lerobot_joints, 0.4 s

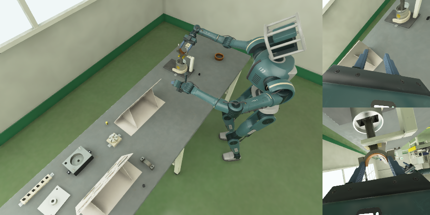R joints 43 50 -8 54 -80 84 106, 578 -450 231, 52 69 -50, -80 59 -1, 65. L joints 90 24 -91 61 -58 44 -83, 669 24 294, 36 -72 -60, -84 3 -54, 46. Torso joints 446. Base. Camera 745 1045 1409, 2 -59 -81, -100 -2 -1
{"right_j1.pos": 43.1, "right_j2.pos": 50.2, "right_j3.pos": -8.3, "right_j4.pos": 53.6, "right_j5.pos": -80.5, "right_j6.pos": 84.0, "right_j7.pos": 106.2, "right_grip.pos": 59, "left_j1.pos": 89.9, "left_j2.pos": 24.0, "left_j3.pos": -90.6, "left_j4.pos": 60.7, "left_j5.pos": -58.4, "left_j6.pos": 43.6, "left_j7.pos": -82.8, "left_grip.pos": 42, "t1.pos": 446.4, "forward.pos": 0.0, "left.pos": 0.0, "turn_left.pos": 0.0}

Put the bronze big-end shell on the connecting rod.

{"right_j1.pos": 43.0, "right_j2.pos": 50.0, "right_j3.pos": -8.5, "right_j4.pos": 53.1, "right_j5.pos": -80.6, "right_j6.pos": 83.8, "right_j7.pos": 105.7, "right_grip.pos": 53, "left_j1.pos": 89.9, "left_j2.pos": 23.9, "left_j3.pos": -90.6, "left_j4.pos": 60.6, "left_j5.pos": -58.4, "left_j6.pos": 43.6, "left_j7.pos": -82.9, "left_grip.pos": 42, "t1.pos": 446.3, "forward.pos": 0.1, "left.pos": 0.0, "turn_left.pos": 0.0}
